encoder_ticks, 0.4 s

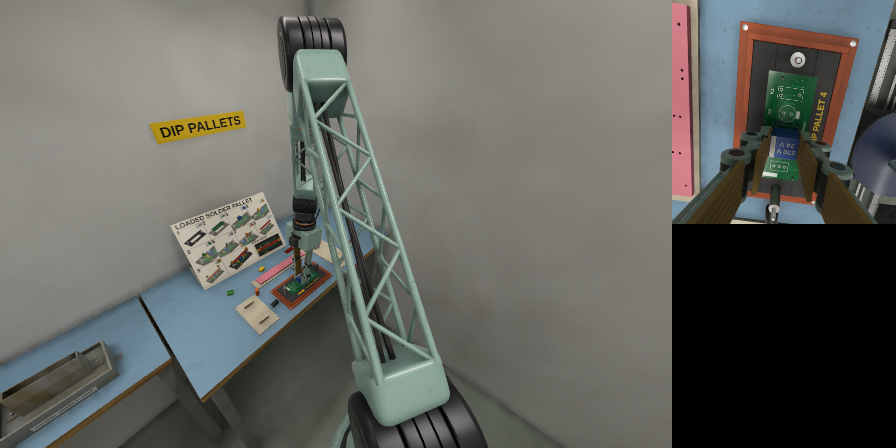R joints 31 45 115 19 26 41, 622 -295 53, -1 17 -98, -100 -1 0, 32. Torso joints 155. Base. Camera 38 144 803, 55 -62 -56, -75 -66 0
2398,2557,3362,2266,2349,2514,32,155,0,0,2048

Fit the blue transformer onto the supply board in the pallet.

2398,2561,3362,2270,2344,2510,29,155,0,0,2048
